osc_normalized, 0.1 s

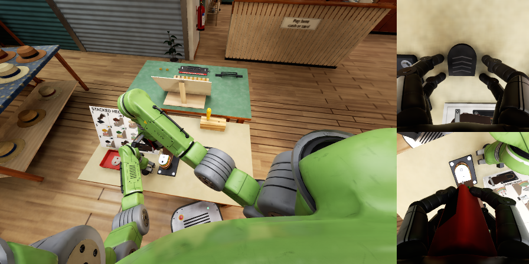R 431 82 321, 0 0 -100, 65 76 0, 20, tips 20 -18 145, 18 18 145, -18 17 145, -18 -18 145. L 454 229 15, 0 0 -100, 43 90 0, 62, tips 19 39 147, 18 -39 147, -18 -39 147, -18 39 147. Base. Camera 101 -18 862, 52 -16 -84, -28 -96 0

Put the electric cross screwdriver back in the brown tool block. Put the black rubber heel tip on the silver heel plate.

[0.044, -0.086, -0.004, 0.001, -0.001, 0.052, 0.92, 0.000, 0.000, 0.000, 0.000, 0.000, 0.000, 0.000, 0.000, 0.000, 0.000, 0.000, 0.000, 0.000, 0.000, 0.000, -0.005, 0.007, 0.006, 0.13, 0.000, -0.029, 0.000, 0.000, 0.028, -0.001, 0.000, 0.029, 0.000, 0.000, -0.026, 0.000, 0.000, 0.000, 0.000]
